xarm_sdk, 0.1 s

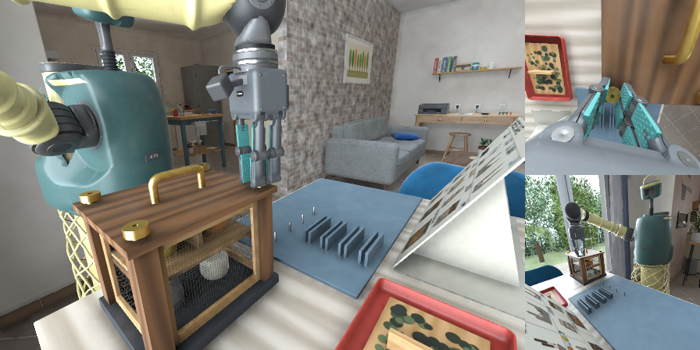R 770 -219 218, 1 -1 -100, -90 43 -1, 21. Base. Camera 970 -546 328, -49 82 -29, 86 50 -3
arm.set_servo_cartesian([770.2, -218.9, 217.8, -179.4, -0.2, -115.4])
arm.set_gripper_position(157)
base.move(0.0, 0.0, 0.0)

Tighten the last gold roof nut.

arm.set_servo_cartesian([770.4, -218.4, 217.4, -179.5, -0.2, -115.5])
arm.set_gripper_position(90)
base.move(0.0, 0.2, 0.0)
